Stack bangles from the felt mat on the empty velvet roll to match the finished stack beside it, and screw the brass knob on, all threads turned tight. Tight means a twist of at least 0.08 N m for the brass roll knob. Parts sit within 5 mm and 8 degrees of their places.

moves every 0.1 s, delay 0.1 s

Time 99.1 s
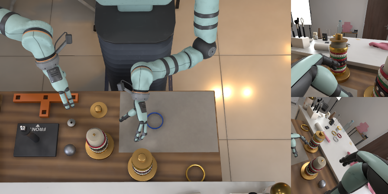C568 R437739353500600500535500406081t513490603i518589604m503590605e365698414 L489793338448567447434508574081t513508604i518413605m504413605e556784422

L549507493500481500500e506505513
L548506488500481500500e504503507
L547506483500482499500e502500501
L545507478500483499500e501498495
L543505474500484500500e499495490
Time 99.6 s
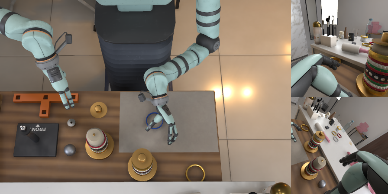C568 R437739353500600500535500406081t513490603i518589604m503590605e365698414 L515797332469567433413508549081t513508604i518413605m504413605e559785425

L541505472500485500500e498493486
L540505472500485500500e497491482
L540505472500485500500e496490480
L534503476500487500500e496490481
L526502482500490500500e496491484
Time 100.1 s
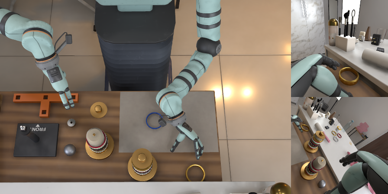C568 R437739353500600500535500406081t513490603i518589604m503590605e365698414 L538801316488567427403508523081t513508604i518413605m504413605e558781416

L516501489500493499500e497493489
L507499496
hold
hold
hold
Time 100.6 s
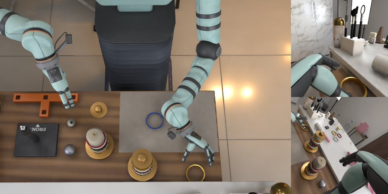C568 R437739353500600500535500406081t513490603i518589604m503590605e365698414 L544802311495567426401508515081t513508604i518413605m504413605e557779413

hold
L499504492499501500500
L499510483499502499500
L499516480500502498500
L499521482500502499500
L499518490
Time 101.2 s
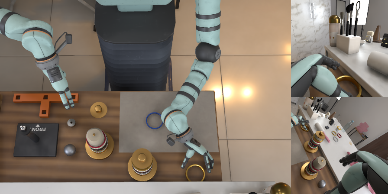C568 R437739353500600500535500406081t513490603i518589604m503590605e365698414 L543808304495567426402511517081t513508604i518413605m504413605e554774406

L500511498
L501504501
L501500501
L501499501
Lt500496500i500502500m500503500
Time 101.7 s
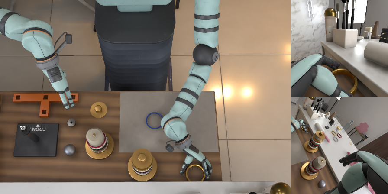C568 R437739353500600500535500406081t513490603i518589604m503590605e365698414 L543813302494567426402510517081t513508604i518413605m504413605e553774405

Lt500494500i500504500m500505500
Lt500494500i500504500m500505500
Lt500495500i500505500m500505500
Lt500498500i500501500m500501500
Lt500493501i500504501m500502501
Lt500488501i500506501m500504500
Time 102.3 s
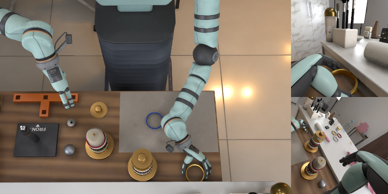C568 R437739353500600500535500406081t513490603i518589604m503590605e365698414 L543813302494567426402510517069t513501604i517420605m504419605e553774405

Lt500485501i500509501m500506500
Lm500507500
Li500504500m500509500
L501499502t500489500m500510500
L501498508
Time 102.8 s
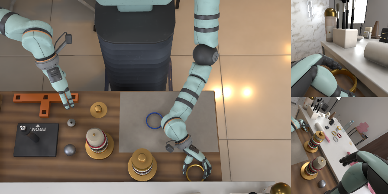C568 R437739353500600500535500406081t513490603i518589604m503590605e365698414 L543813302494567426402510517063t513497605i518425606m503417605e553774405

L501497514m501510500
L501495516
L500490519
L500479526
L497469531500501500500
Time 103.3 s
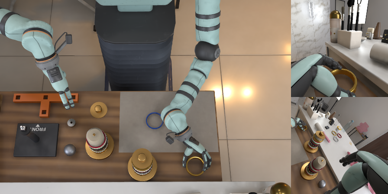C568 R437739353500600500535500406081t513490603i518589604m503590605e365698414 L543808312494567426402510518063t513497605i518426606m503418605e557780415

L486466530499505500500
L472467525499510500500e502508515
L462470520500514499500e499503506
L456474515500516499500e496501501
L454476513500517500500e494500498
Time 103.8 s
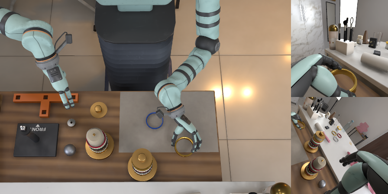C568 R437739353500600500535500406081t513490603i518589604m503590605e365698414 L526792325480567429408511537063t513497605i518426606m503418605e557785422

L454475514500517501500e493499496
L454474514499517501500e492498494
L454475514499517500500e490497492
L454475514500517500500e488495490
L455475514500517500500e487494488
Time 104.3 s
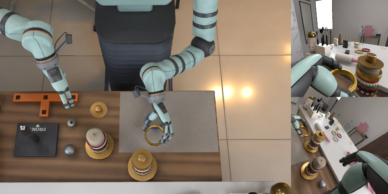C568 R437739353500600500535500406081t513490603i518589604m503590605e365698414 L502780332460567437422511561063t513497605i518426606m503418605e553784420

L455475513500517501500e489491483
L454477511500516501500e490487479
L452481505500516500500e492480472
L451486499500515500500e489477470
L451494491500513501500e483478473
